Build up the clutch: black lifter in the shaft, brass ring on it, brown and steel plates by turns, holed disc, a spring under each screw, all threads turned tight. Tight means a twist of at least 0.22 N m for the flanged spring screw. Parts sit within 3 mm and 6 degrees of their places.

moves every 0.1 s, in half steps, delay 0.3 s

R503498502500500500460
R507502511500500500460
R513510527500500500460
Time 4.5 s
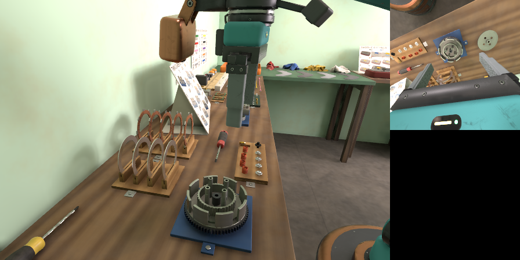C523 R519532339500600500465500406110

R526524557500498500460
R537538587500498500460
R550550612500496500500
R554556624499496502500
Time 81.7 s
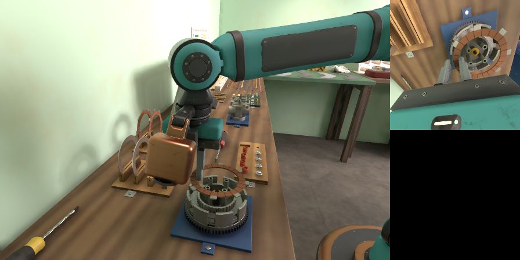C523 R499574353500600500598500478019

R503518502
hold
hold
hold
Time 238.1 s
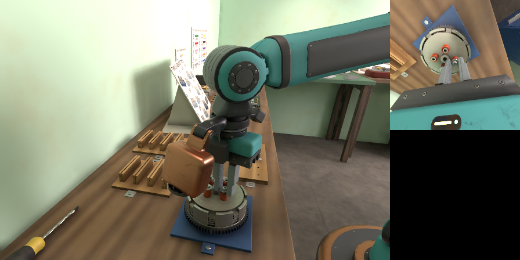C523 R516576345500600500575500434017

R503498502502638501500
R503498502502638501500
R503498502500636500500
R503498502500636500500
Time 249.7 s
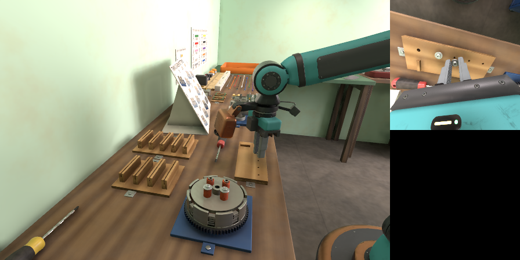C523 R549587405500600500523500403017

R462468436500396500500
R464474437500390500500
R464476437498388499500
R463476439498388499500
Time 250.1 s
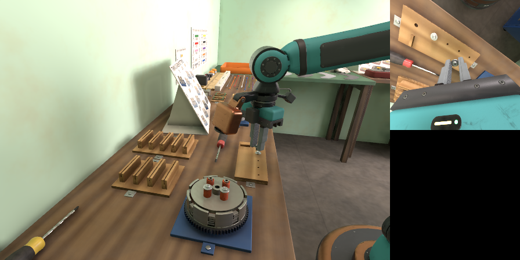C523 R544578397500600501559500419017

R463478439498388499500
R463478439498388499500
R464478437498388499500
R462478436499388502500
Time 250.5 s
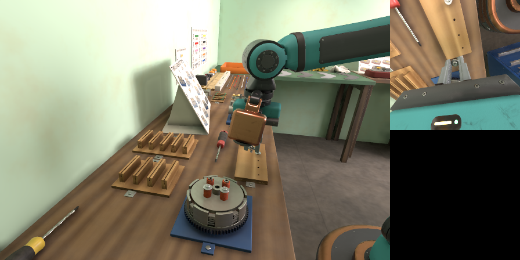C523 R538574386500600501597500475017

R462480436500388500500
R464478437500388500500
R463480439498388499500
R464482437498388499500
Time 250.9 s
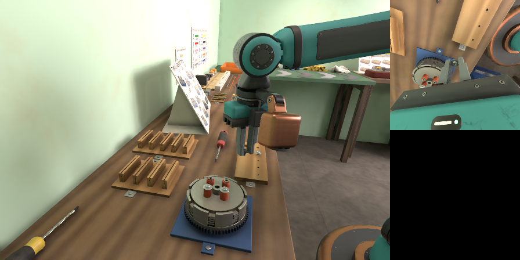C523 R531570375500600500591500542017

R462484436500392500500
R462492433500406500500
R464502437500426500500
R474516455500456500500
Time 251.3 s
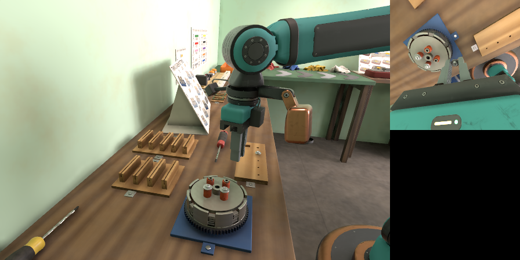C523 R524567364500600500544500590017

R487524475499480502500
R499518494
R502508501
R503500502500500500500
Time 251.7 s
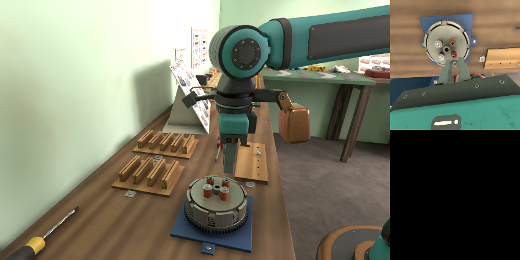C523 R518569354500600501504499600017

R502498501
hold
hold
hold
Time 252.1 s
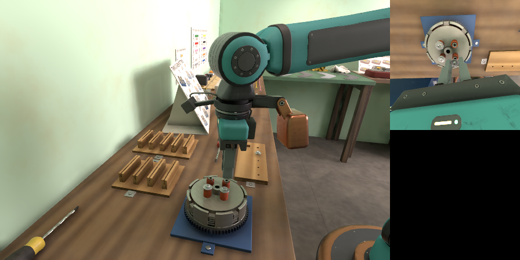C523 R518571353500600500503500600017

R503498502
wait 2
R503498502
R503502502
R503506502
R503508502
R502506501
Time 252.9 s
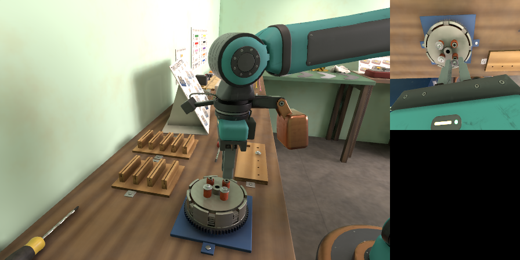C523 R518571354500600500503500600017

R502504501
R502504501
R502504501
hold
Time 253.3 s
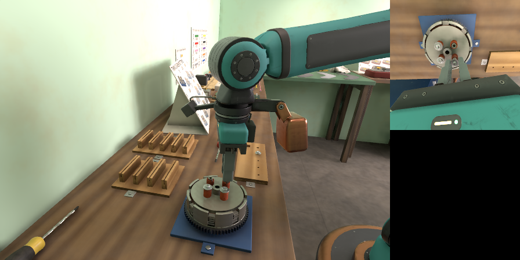C523 R518573354500600500503500600017

hold
R503498502
hold
hold
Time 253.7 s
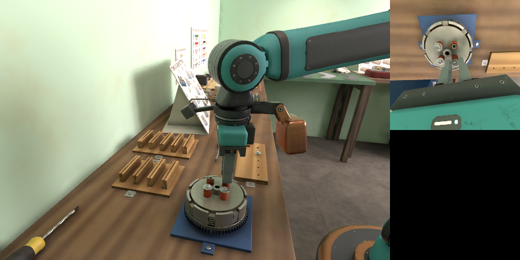C523 R518574354500600500503500600017

R502502501
R502508501500508500500
R502508501500546500500
R502504501500590500500
R503498502500622500500
R503498502500634500500
R503498502500636500500
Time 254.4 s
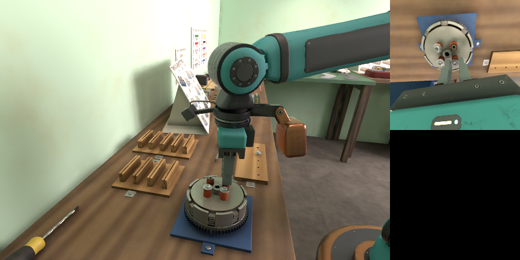C523 R518575354500600500510500599017

R503498502500638500500
R503498502502638501500
R503498502502636501500
R503498502500636500500
